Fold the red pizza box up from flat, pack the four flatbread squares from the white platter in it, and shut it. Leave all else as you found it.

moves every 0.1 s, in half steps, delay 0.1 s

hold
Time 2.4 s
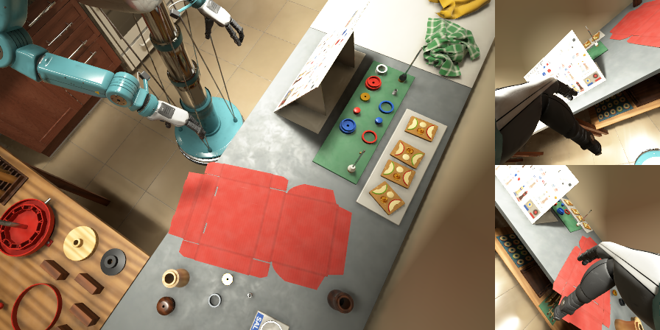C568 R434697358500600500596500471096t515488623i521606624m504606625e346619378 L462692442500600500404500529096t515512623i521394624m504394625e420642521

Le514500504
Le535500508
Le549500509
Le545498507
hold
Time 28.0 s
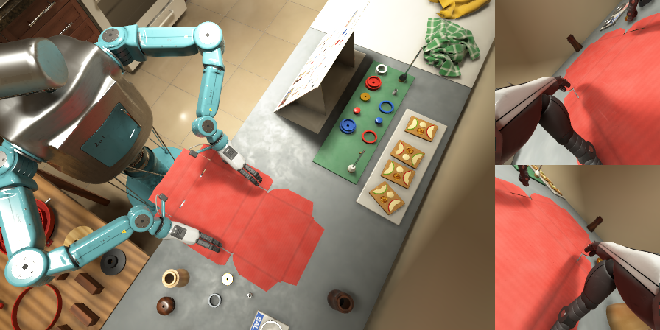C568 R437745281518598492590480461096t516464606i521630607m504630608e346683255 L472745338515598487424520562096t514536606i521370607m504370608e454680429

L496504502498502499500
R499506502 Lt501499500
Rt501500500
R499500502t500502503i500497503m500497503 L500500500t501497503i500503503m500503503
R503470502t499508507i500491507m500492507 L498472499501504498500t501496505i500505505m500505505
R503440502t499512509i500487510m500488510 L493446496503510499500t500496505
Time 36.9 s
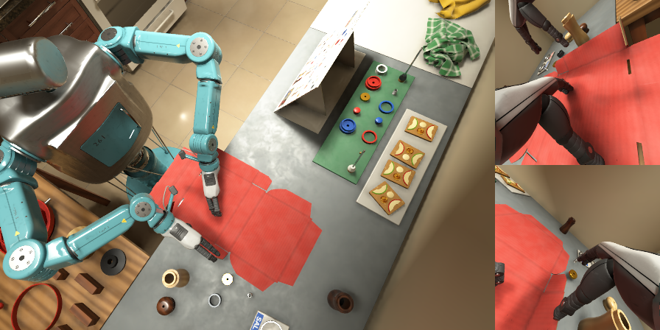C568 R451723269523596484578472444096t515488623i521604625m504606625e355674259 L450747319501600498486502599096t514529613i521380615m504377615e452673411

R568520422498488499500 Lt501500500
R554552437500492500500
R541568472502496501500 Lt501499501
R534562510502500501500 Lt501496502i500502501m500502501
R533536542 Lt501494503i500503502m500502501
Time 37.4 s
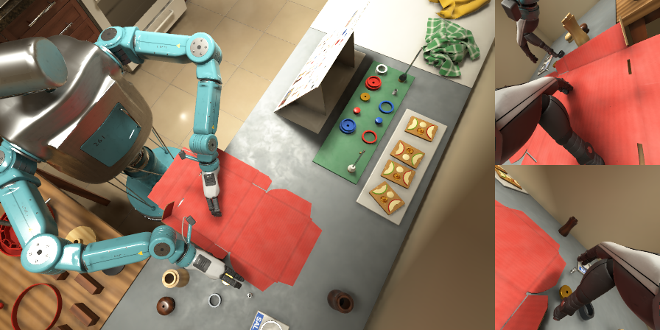C568 R465731255523596486582473450096t515488623i521604625m504606625e363681265 L450747318501600497486503599096t514530613i521379614m504378615e452673411

R531510560t501500500e534502529 Lt501494503
R525502573e532494527 Lt501496502
R513504581t502500500 Lt501498501i500501500
R484502578 Lt501499501i500500499m500503501
R457500565t502498500 Li500499499m500502501
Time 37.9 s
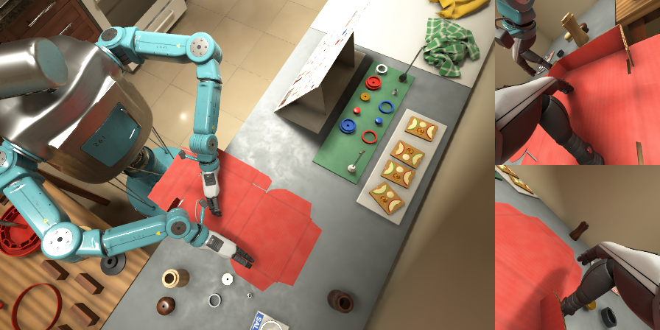C568 R470734272523596486582473450096t514490623i521604625m504606625e369681270 L449747319501600498486502599096t514528614i521381615m504376614e452673411

R438504534 Lt501500500
R434508508e455494462 Lt501498501
R446514485 Lt501495503i500502502m500503502
R462518474
R475522472 Li500502501
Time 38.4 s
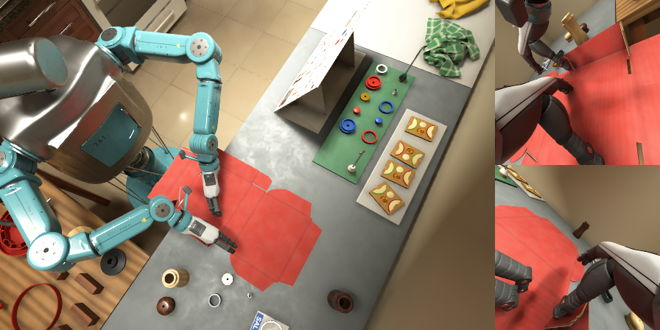C568 R455735277524596486582472450096t517488623i521604625m504606625e359681262 L449747319501600498486502599096t514529613i521380615m504377614e452673410

R484516476t499499500 Lt501497502i500501500m500502501
R503500495 Li500499500
R520484513t496499500 L502522504t501498502i500499500
R526462523t496499500 L501508506
R517448522e515466510 L501492506t501498501
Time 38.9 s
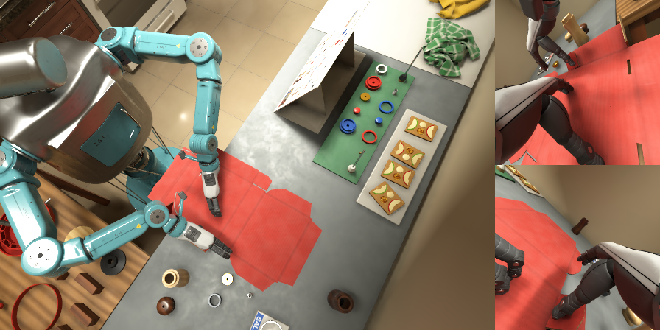C568 R455734276523596486582473449096t516487623i521604625m504606625e360680262 L449747319501600498486502599096t514529613i521380615m504377614e452673411

R504438519t499501500 L501474503i500499499
R496438514 L502462501t500501499i500498499m500499500
R493460507 L500472500t500501499
L500490500i500499499
hold
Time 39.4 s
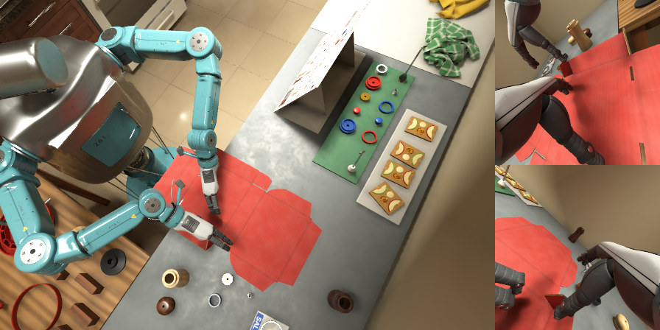C568 R455721280523596486582473450096t515488623i521604625m504606625e360673262 L449741319501600497485503599096t515528613i521378614m504378615e453670413

hold
hold
hold
hold
hold
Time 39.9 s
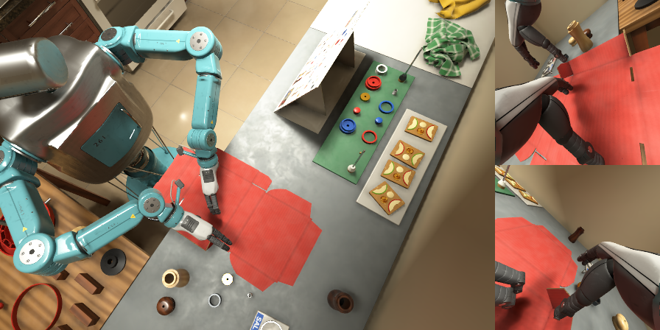C568 R455722280523596486582473450096t515488623i521604625m504606625e360673262 L450741319501600496485504599096t514528613i521378614m504378615e453670413

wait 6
R498502503500496500500t500502501i500499500m500497500 L501498503499498502500t501500500m500501500
R492504516500484504500t500497499i500504498m500503499 L507482516493492503500t501495503i500505504m500506504
R485508531501472510500t500491495i500511494m500509495 L512468534487482506500t501488507i500511508m500512508
R483508539503464511500t500487493i500518490m500514492 L516476550482476510500i500512508m500511508
R483510542503462511500t501487492i500518489m500512492 L518492561478472512500t500492505i500512507m500511507
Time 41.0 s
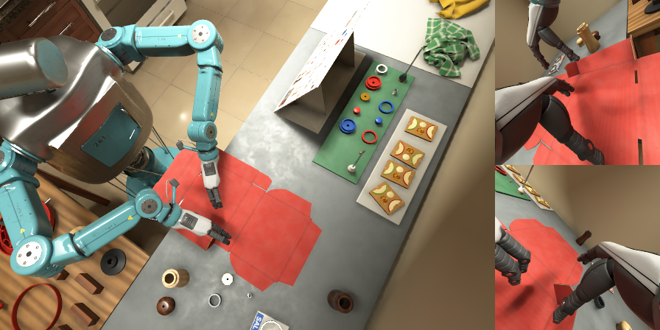C568 R453723285520597490591478465096t515480619i521611622m504613621e358673261 L452736325498599488474511596096t515519619i521387620m504387622e454670423

R484510540501462513500t503490494m500509494e492488495 L519498564478470512500i500507504m500505503e498532593
R484510540501462513500t501495497e495486497 L518494561478470512500t500497502i500505502m500504502
R483508539501464513500t501498498e495492497 L517492560478470512500t500496502
R483508539503464511500t498500499e498496499 L518494561478470512500t500494501i500504501m500504500
R482508540503462511500e499490502 L518494561479470511500t500497501i500497499m500501500
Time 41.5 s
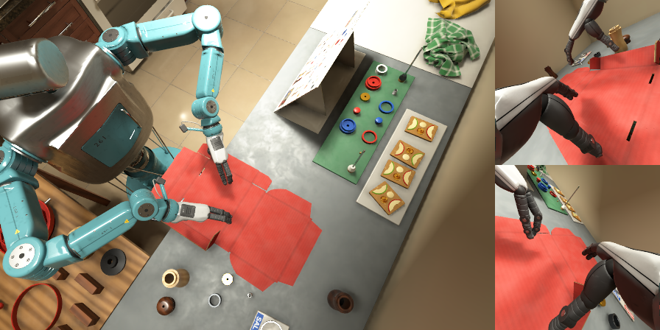C568 R448725296512599497599488497096t516472614i521622614m504622615e356671260 L456735341493594466447525581096t515513623i521399626m504394626e451680448

R481510542501462513500e502492504 L518494561479470511500
R481516545501462513500 L517494560476470511500
R483532546501464513500 L516494562476470511500
R493558538501472510500 L516490564478470512500
R501580524501482506500 L518492566478470512500
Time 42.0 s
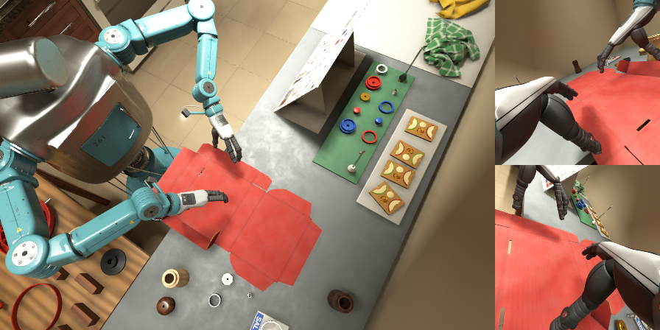C568 R444733307502600500596498529096t515472614i521622614m504622615e359673262 L461732356496584447425533557096t515511623i521396625m504394625e441686468

R504580512 L528520546476478511500
R504566505 L536546525479486508500
R503550502501502498500e505524503 L525542509488494504500
R500538500502502494500e500518500 L508518503494498501500
R497524498
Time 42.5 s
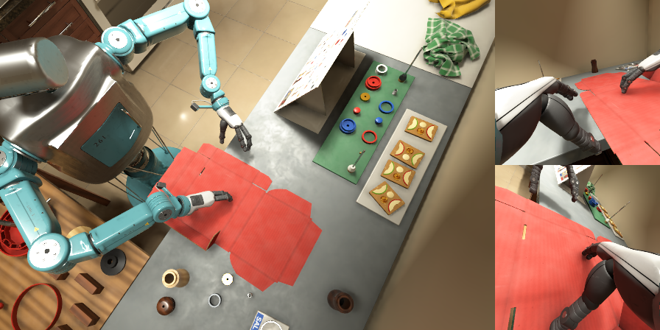C568 R445747309503600501595497532096t515471613i521622614m504622615e361681263 L466738363498576435417536543096t515511623i521396625m504394625e436691474

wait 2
Rt501500500
hold
Rt502501500
Rt502501501 L504500498
hold
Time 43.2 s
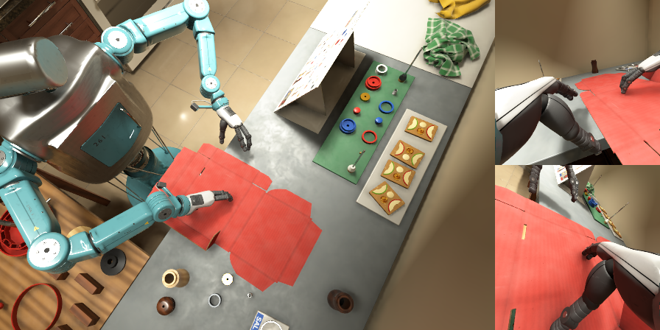C568 R445747310503600500595497532096t514470612i521622614m504622615e362681264 L467738363499576434417536543096t515511623i521396625m504394625e436691474

Rt501502502i500498501
Rt501507504i500495503m500498501
Rt501511506i500492504m500496502
Rt501509505i500495502 L501506498497502501500
Rt501508505i500498501m500497502 L499532490488506504500
Rt501505503i501500500m500497501 L496558481479510508500
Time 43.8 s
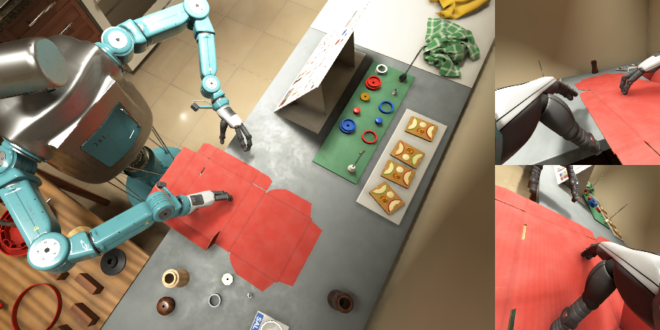C568 R445747310503600500595497532096t514471613i521617616m504623615e362681264 L467739362498574433417536543096t515511623i521396625m504394625e435693473

Ri500501500m500498501 L485550467480518509500e497558479
Rt501504502i500501499 L477518455489522507500
Rt501502501i500501499 L483478463
Ri500502499m500498501 L495454485
Rt501501501 L498444492497500501500
